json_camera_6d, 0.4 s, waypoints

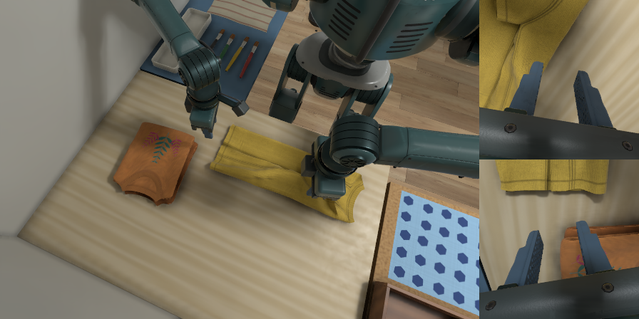R -76 -86 633, -2 37 93, -16 91 -37, 38. L 163 52 541, -1 38 93, -11 92 -38, 35. Base. Camera 684, 1 -38 -93
{"right": {"position": [-0.076, -0.086, 0.633], "rotation": [0.987, 0.153, -0.045, -0.159, 0.914, -0.373], "gripper": 0.038}, "left": {"position": [0.163, 0.052, 0.541], "rotation": [0.994, 0.104, -0.032, -0.109, 0.920, -0.376], "gripper": 0.035}, "base": [0.000, 0.000, 0.000]}

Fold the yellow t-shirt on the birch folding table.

{"right": {"position": [-0.064, -0.064, 0.644], "rotation": [0.960, 0.265, -0.091, -0.280, 0.889, -0.362], "gripper": 0.033}, "left": {"position": [0.202, 0.027, 0.578], "rotation": [0.996, 0.083, -0.026, -0.087, 0.923, -0.375], "gripper": 0.035}, "base": [0.000, 0.000, 0.000]}
